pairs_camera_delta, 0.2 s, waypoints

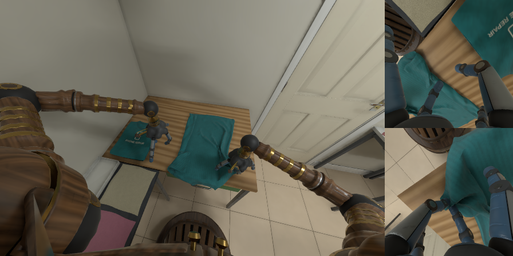R 269 256 814, 0 65 76, -1 -76 65, 2, tips 0 -9 180, 115 0 177, 0 13 181, -116 0 177. L -209 91 847, 0 66 75, -98 -15 13, 50, tips 0 35 179, 146 0 158, 0 -35 179, -144 0 160. Base. Head 11 49. Camera 1625, 0 -65 -76

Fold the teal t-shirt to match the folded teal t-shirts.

R: position x=+22 y=-3 z=+1 rotation rx=-0.1 ry=-1.0 rz=-1.1 grip=-2 thumb thumb_x=+0 thumb_y=+19 thumb_z=-11 index index_x=+0 index_y=+0 index_z=+0 middle middle_x=+0 middle_y=-27 middle_z=-17 ring ring_x=+0 ring_y=+0 ring_z=+0 | L: position x=+0 y=+0 z=+0 grip=+1 index index_x=+0 index_y=+0 index_z=+0 middle middle_x=-1 middle_y=-1 middle_z=-1 ring ring_x=-3 ring_y=+0 ring_z=-3 | base forward=+0 left=+0 turn_left=+0.0
